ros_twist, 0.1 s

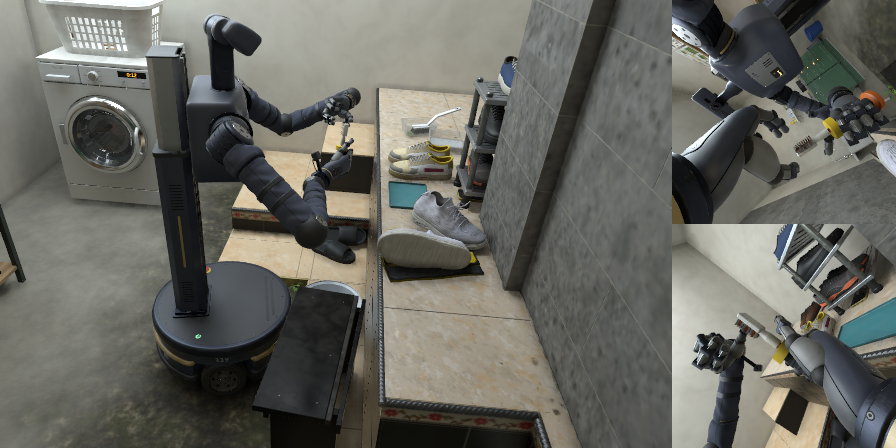R 429 84 854, 2 99 12, 99 -3 12, 0, tips 67 95 77, 21 55 94, 5 46 87, -12 45 82, -29 48 76. L 442 106 955, 16 -99 -2, 99 16 -2, 50, tips 15 -14 124, 23 -79 125, 6 -79 125, -10 -40 66, -22 -39 60. Base. Camera 128 -1538 1564, 16 83 -53, 99 -16 6

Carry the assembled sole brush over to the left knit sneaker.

right_twist: {linear: {x: 0.000, y: 0.000, z: 0.000}, angular: {x: 0.00, y: 0.00, z: 0.00}}
right_gripper: {position: 0.000}
right_thumb: {thumb_x: 0.000, thumb_y: 0.000, thumb_z: 0.000}
right_index: {index_x: 0.000, index_y: 0.000, index_z: 0.000}
right_middle: {middle_x: 0.000, middle_y: 0.000, middle_z: 0.000}
right_ring: {ring_x: 0.000, ring_y: 0.000, ring_z: 0.000}
right_little: {little_x: 0.000, little_y: 0.000, little_z: 0.000}
left_twist: {linear: {x: 0.000, y: 0.000, z: 0.000}, angular: {x: 0.00, y: 0.00, z: 0.00}}
left_gripper: {position: 0.050}
left_thumb: {thumb_x: 0.000, thumb_y: 0.000, thumb_z: 0.000}
left_index: {index_x: 0.000, index_y: 0.000, index_z: 0.000}
left_middle: {middle_x: 0.000, middle_y: 0.000, middle_z: 0.000}
left_ring: {ring_x: 0.000, ring_y: 0.000, ring_z: 0.000}
left_little: {little_x: 0.000, little_y: 0.000, little_z: 0.000}
cmd_vel: {linear: {x: 0.000, y: 0.000}, angular: {z: 0.05}}
